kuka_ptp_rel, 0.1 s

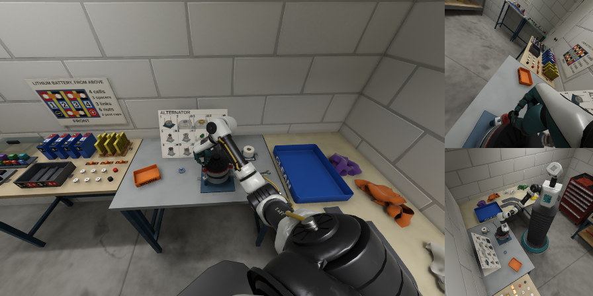R joints 30 25 92 53 -96 -42, 527 -295 185, 0 0 -100, 61 79 0, 1, tips 15 34 124, 16 58 125, 6 44 65, -9 41 57, -22 41 52. Torso joints 443. Base. Head -37 41. Camera 60 -56 733, 60 -45 -66, -60 -80 0

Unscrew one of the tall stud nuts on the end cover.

PTP_REL {A1 -2.43, A2 -1.62, A3 3.56, A4 -7.47, A5 2.20, A6 10.08}
GRIP(3.8)
SET_thumb({thumb_x 0.4, thumb_y -1.6, thumb_z 0.2})
SET_index({index_x 0.1, index_y 1.8, index_z 0.0})
